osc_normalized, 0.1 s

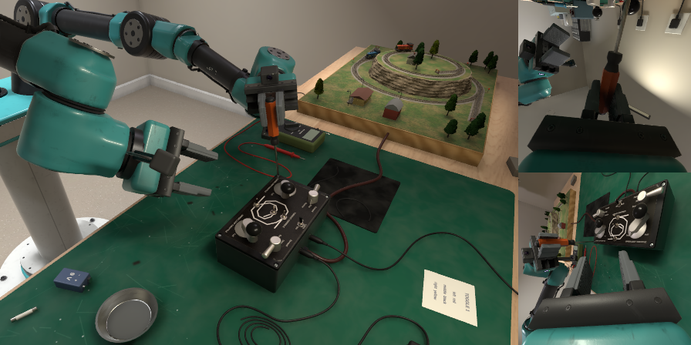R 926 -160 149, 56 66 -50, 25 -71 -66, 44. L 959 -4 193, 46 -89 -4, 88 45 16, 17. Camera 1196 -489 465, -37 71 -60, 87 49 4

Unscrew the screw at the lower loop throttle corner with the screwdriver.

[0.000, 0.000, 0.000, 0.000, 0.000, 0.000, 0.06, 0.000, 0.001, 0.000, 0.000, 0.000, 0.000, 1.00]
